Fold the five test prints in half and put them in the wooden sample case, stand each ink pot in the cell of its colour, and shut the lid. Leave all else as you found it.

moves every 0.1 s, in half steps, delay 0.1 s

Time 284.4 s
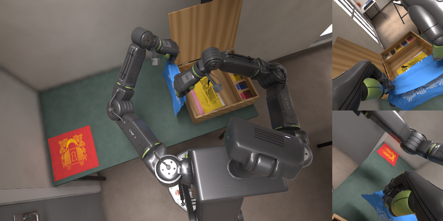C571 R526714347501600501406501467000t518548620i522559625m505538620r488548622l472549609e617696356 L510712385500600500406500467000t513448622i522452625m502452626r488453621l472451609e462703324

B510449500
B508456500
B507466500
B504478500
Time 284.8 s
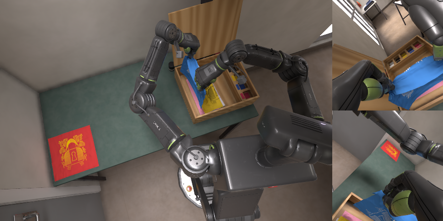C571 R547714354500600501406501467000t518548620i522559625m505538620r488548622l472549609e636696362 L531712392500600500406499467000t513448622i522452625m502452626r488453621l472451609e481703330

B502490500
hold
hold
hold
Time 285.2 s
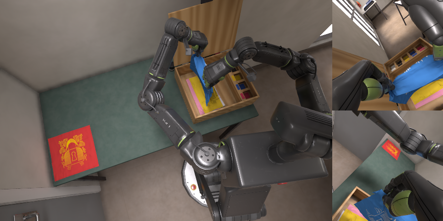C571 R550714355500600501406501467000t518548620i522559625m505538620r488548622l472549609e638696363 L534712394500600500406500467000t513448622i522452625m502452626r488453621l472451609e484703331

hold
hold
hold
hold
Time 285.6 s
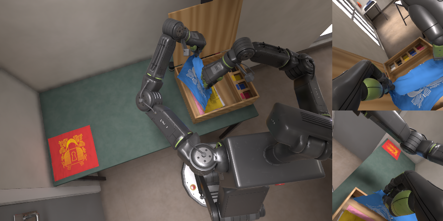C571 R550714356501600501406501467000t518548620i522559625m505538620r488548622l472549609e638696363 L534712394500600500406500467000t513448622i522452625m502452626r488453621l472451609e484703331

hold
hold
R502498499
hold
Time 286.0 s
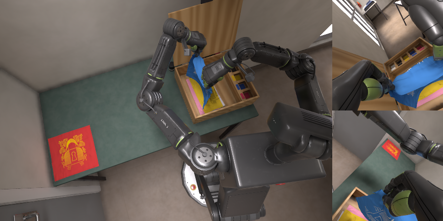C571 R549714355501600501406501467000t518548620i522559625m505538620r488548622l472549609e638696363 L534712393500600500406500467000t513448622i522452625m502452626r488453621l472451609e484703331

hold
hold
hold
hold
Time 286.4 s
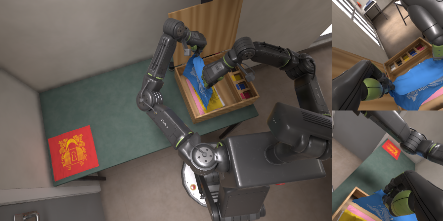C571 R550714356501600501406501467000t518548620i522559625m505538620r488548622l472549609e638696363 L534712393500600500406500467000t513448622i522452625m502452626r488453621l472451609e484703331

hold
hold
hold
hold
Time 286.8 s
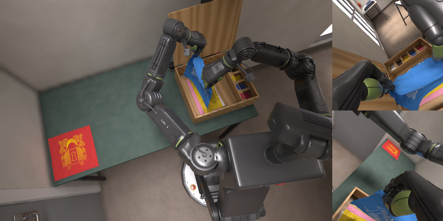C571 R549714356501600501406501467000t518548620i522559625m505538620r488548622l472549609e638696363 L534712393500600500406500467000t513448622i522452625m502452626r488453621l472451609e484703331

hold
hold
hold
hold
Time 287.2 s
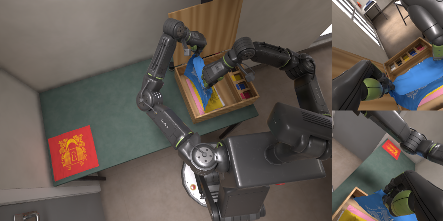C571 R550714356501600501406501467000t518548620i522559625m505538620r488548622l472549609e638696363 L534712393500600500406500467000t513448622i522452625m502452626r488453621l472451609e484703331

hold
hold
hold
hold
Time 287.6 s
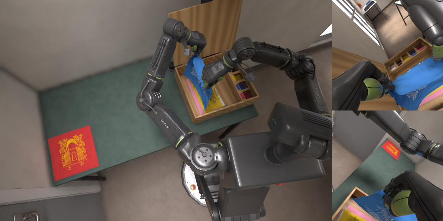C571 R550714356501600501406501467000t518548620i522559625m505538620r488548622l472549609e638696363 L534712393500600500406500467000t513448622i522452625m502452626r488453621l472451609e484703331

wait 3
R504504499 L504502499
R506512502 L506510502
R507520504 L509518505
R508528507 L508524507
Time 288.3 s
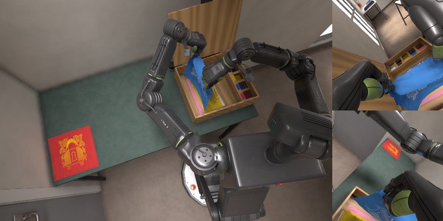C571 R550716356501600501406501467000t518548620i522559625m505538620r488548622l472549609e639698363 L534715394500600500406500467000t513448622i522452625m502452626r488453621l472451609e484704331

R510534507 L508530507
R508538507 L509534505
R507540504 L508538502
R506540502498500501500 L504538499
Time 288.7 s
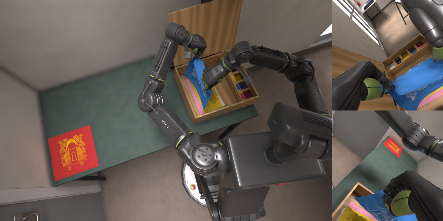C571 R551725358501600501406501467000t518548620i522559625m505538620r488548622l472549609e642703363 L536723396500600500406500467000t513448622i522452625m502452626r488453621l472451609e485708331

R504542499 L502540499
R502542499500500500500 L502542499
R502542499 L503542497
R504540499 L505540497
